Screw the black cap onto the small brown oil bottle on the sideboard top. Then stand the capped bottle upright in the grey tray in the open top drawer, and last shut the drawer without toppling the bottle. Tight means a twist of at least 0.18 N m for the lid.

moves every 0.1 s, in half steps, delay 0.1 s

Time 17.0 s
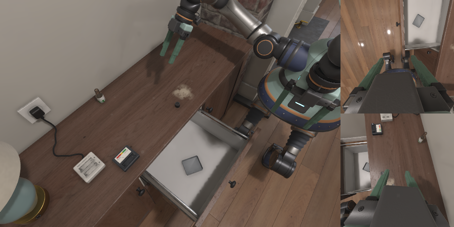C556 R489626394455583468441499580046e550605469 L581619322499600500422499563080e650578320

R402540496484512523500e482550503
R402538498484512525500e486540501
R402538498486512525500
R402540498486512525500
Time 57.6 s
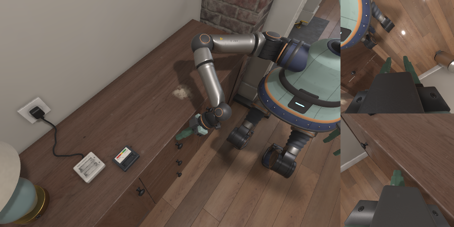C556 R501691343430571492491503600000e527622413 L625648312500600500527500404035e686607281

R533496487506508502540
R549488462502504502540
R556480454502502500540e519484437
R554474456500502500540
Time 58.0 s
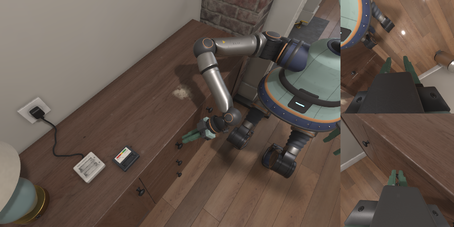C556 R509689339428570497495500600012e529622405 L625648312500600500527500404035e686607281

R547470460500500500540
R532478474500500500540
R519486483500500500540
R509494493500500500536
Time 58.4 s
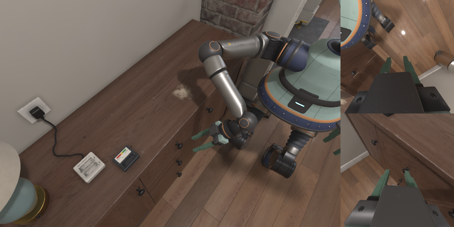C556 R518684332428570497496500600048e533619395 L625648312500600500527500404035e686607281

hold
hold
hold
hold
